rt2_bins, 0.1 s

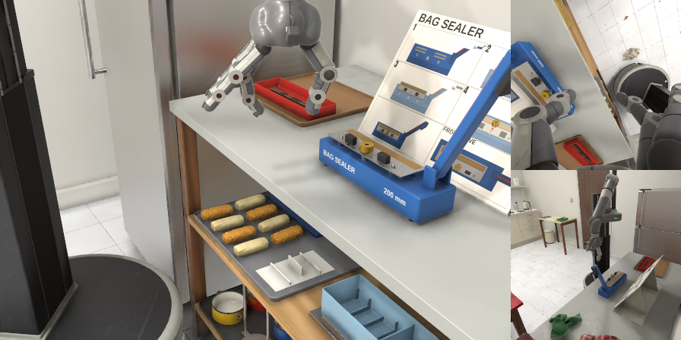R 597 -261 194, 0 0 -100, -99 -14 0, 69, tips 0 -47 175, 30 125 157, 0 45 178, -30 122 159. Base. Camera 666 -1195 547, -11 88 -46, 99 12 -1

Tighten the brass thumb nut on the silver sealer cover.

1 128 128 128 128 128 128 138 128 128 128 128 128 128 128 128 128 128 128 128 128 128 128
